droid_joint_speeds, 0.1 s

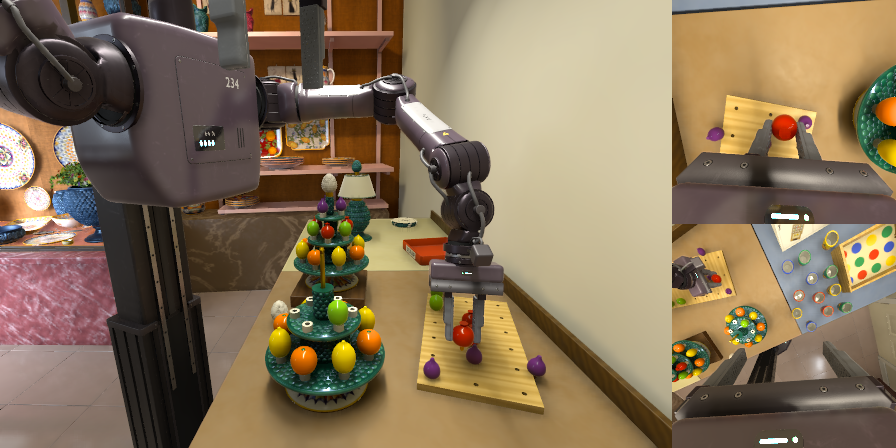R joints -13 146 45 113 -79 56 148, 393 -205 1352, 0 0 -100, 0 -100 0, 110. L joints 93 21 -120 79 -50 11 73, 550 67 967, 5 -21 -98, -98 -21 -1, 32. Torso joints 869. Base. Camera 562 -474 1290, -39 89 -25, 92 40 -2

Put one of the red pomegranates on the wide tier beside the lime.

[0.00, 0.00, 0.00, 0.00, 0.00, 0.00, 0.00, 0.00, 0.29, 0.26, 0.09, 0.83, -0.18, -0.08, -0.18, 1.00, 0.000, 0.000, 0.000, 0.00]
